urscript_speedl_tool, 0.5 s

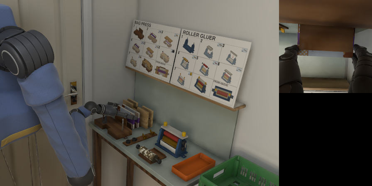R -49 747 1643, 73 34 60, -64 0 77, 152, tips 0 -95 175, 15 94 175, -15 96 175. Base. Camera 837, 2 35 94, 100 -5 0

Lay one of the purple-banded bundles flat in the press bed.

speedl(in_tool([-0.053, 0.000, -0.020, 0.00, 0.00, 0.00]), a=5)
rq_move(0)
set_thumb([0.000, 0.000, 0.000])
set_index([0.000, -0.002, 0.000])
set_middle([0.000, -0.003, 0.000])
set_base([0.000, 0.000, 0.000])
